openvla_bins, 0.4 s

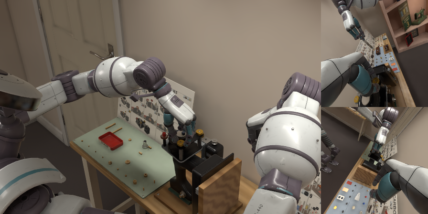R 300 137 1174, 14 89 43, -57 -29 77, 4, tips 22 40 153, 24 76 155, 8 54 93. L 69 111 1365, 7 84 54, -86 -22 46, 9, tips 21 -37 153, 24 -78 155, 9 -55 80. Base. Camera 1948, -4 -83 -56

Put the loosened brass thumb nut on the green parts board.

128 128 128 128 128 128 9 128 128 128 128 128 128 128 128 128 127 118 121 128 128 128 0 128 128 128 128 128 128 128 128 128 128 128 128
